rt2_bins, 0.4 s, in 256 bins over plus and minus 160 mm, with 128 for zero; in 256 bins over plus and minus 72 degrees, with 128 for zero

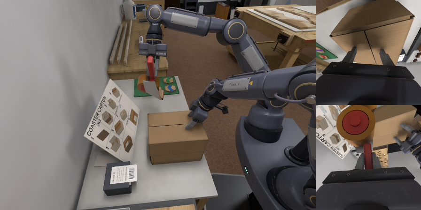R 598 -191 1236, 4 46 -89, -100 4 -2, 22. L 422 -113 1031, 40 -8 -91, 17 99 -1, 71. Base. Camera 507 392 1591, 9 -73 -68, -99 -10 -3

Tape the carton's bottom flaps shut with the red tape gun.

0 145 203 146 161 108 148 255 128 128 126 128 128 128 92 128 128 128
